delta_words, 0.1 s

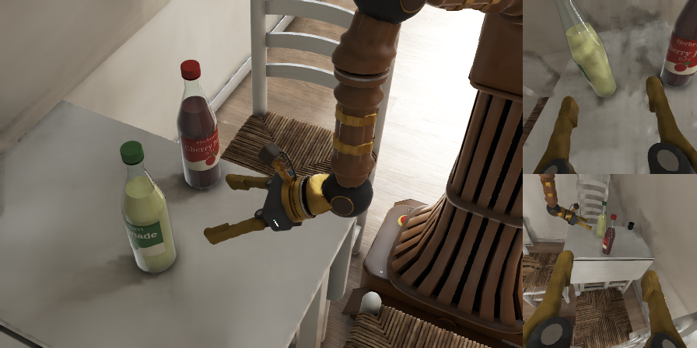R 185 540 1166, -62 33 -71, -74 7 67, 100. L -66 771 634, -88 43 22, 25 0 97, 100. Camera 1684, -1 74 68, 100 1 0

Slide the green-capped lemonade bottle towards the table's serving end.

R left 1 L left 26 down 36 near 11 tipaway 1 ccw 6 tipleft 5
